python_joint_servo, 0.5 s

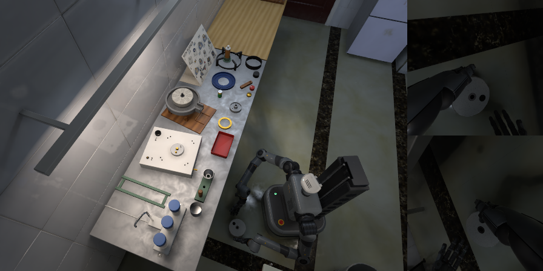R joints 35 51 -67 96 -95 24 -66, 477 41 188, 7 99 -12, 37 -14 -92, 28, tips 58 103 74, 33 142 97, 6 153 102, -22 144 97. L joints -9 33 -13 120 54 -70 109, 475 156 174, 16 -94 -31, -29 -34 89, 28, tips 58 -103 74, 33 -143 96, 6 -152 102, -22 -144 97. Torso joints 14. Base. Camera 785 548 2293, -2 -53 -85, -100 3 0
right.servo_j([0.616, 0.889, -1.161, 1.684, -1.658, 0.426, -1.161])
right.gripper.move(0.028)
right.move_thumb(0.058, 0.103, 0.074)
right.move_index(0.033, 0.142, 0.097)
right.move_middle(0.006, 0.153, 0.102)
right.move_ring(-0.022, 0.144, 0.097)
left.servo_j([-0.152, 0.570, -0.229, 2.088, 0.934, -1.217, 1.898])
left.gripper.move(0.028)
left.move_thumb(0.058, -0.103, 0.074)
left.move_index(0.033, -0.143, 0.096)
left.move_middle(0.006, -0.152, 0.102)
left.move_ring(-0.022, -0.144, 0.097)
torso.move(0.014)
base.move(0.000, 0.000, 0.000)

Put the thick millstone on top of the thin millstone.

right.servo_j([0.628, 0.856, -1.175, 1.666, -1.696, 0.430, -1.109])
right.move_index(0.034, 0.142, 0.096)
left.servo_j([-0.272, 0.529, -0.144, 2.106, 1.074, -1.090, 1.826])
left.move_middle(0.006, -0.153, 0.102)
